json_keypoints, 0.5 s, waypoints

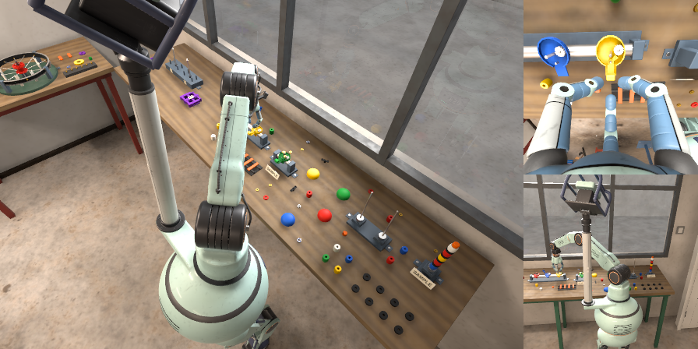R 447 467 122, 1 1 -100, -53 -85 -1, 26, tips 0 -21 146, 18 10 147, -18 11 147. Base. Camera -202 -365 1021, 42 49 -76, 76 -65 0
{"arm": {"points": [446.0, 465.8, 241.9, 459.3, 486.1, 122.2, 435.4, 447.4, 121.6], "thumb": [0.0, -20.7, 146.5], "index": [17.9, 10.5, 146.6], "middle": [-17.9, 10.6, 146.9]}, "base": [0.0, 0.0, 0.000]}

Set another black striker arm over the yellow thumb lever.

{"arm": {"points": [488.2, 391.4, 252.0, 491.5, 414.8, 132.1, 487.9, 369.3, 131.8], "thumb": [0.0, -21.2, 146.4], "index": [18.1, 10.9, 146.8], "middle": [-18.1, 10.6, 146.9]}, "base": [0.0, -0.1, 0.000]}
